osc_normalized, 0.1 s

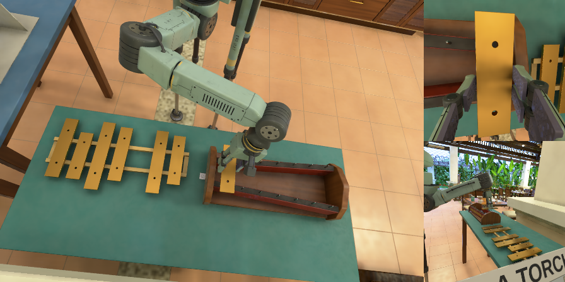R 647 313 914, 19 -14 -97, 30 -93 20, 44. Base. Camera 906 266 1592, -41 -5 -91, -39 91 13

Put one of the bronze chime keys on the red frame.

[0.001, 0.000, -0.017, 0.000, 0.000, 0.000, 0.42, 0.000, 0.000, 0.000]
